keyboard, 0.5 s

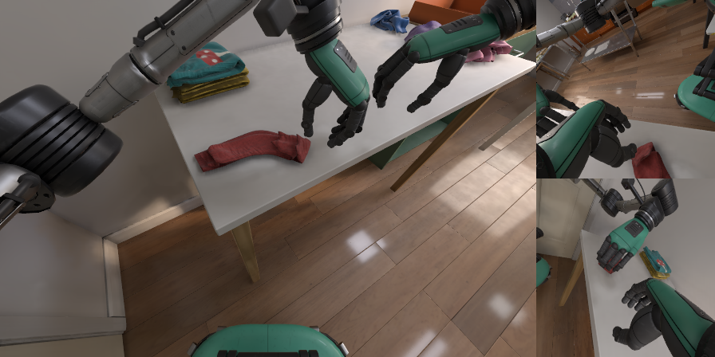R 247 205 331, -10 99 1, -98 -10 19, 43, tips 15 18 124, 21 76 126, 4 76 126, -13 77 122, -28 79 109. L 94 223 261, -12 99 5, -93 -13 34, 28, tips 15 -26 124, 21 -68 125, 4 -69 126, -12 -69 122, -28 -71 110. Base. Head 0 32. Camera 1087, 0 80 59, 100 0 0

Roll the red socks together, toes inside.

R> d2 f1 w2 L> d5 f6 s2 e1 x1
